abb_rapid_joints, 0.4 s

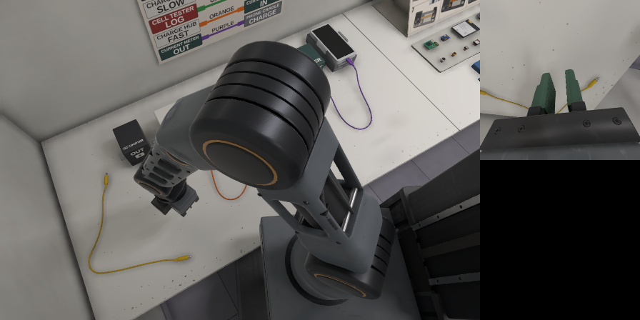R joints 28 25 129 -1 27 104, 363 -163 98, -1 0 -100, -75 66 0, 19. Torso joints 519. Base. Camera 230 64 793, -2 -43 -90, -100 7 -1
MoveAbsJ [28.2,24.7,128.9,-0.6,26.7,103.9], vmax, fine, tool0;
g_MoveTo 18.8;
Set_torso [518.9];
Set_base [0.0,0.0,0.0];

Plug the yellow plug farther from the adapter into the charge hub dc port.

MoveAbsJ [12.0,23.0,132.3,-0.6,25.3,150.7], vmax, fine, tool0;
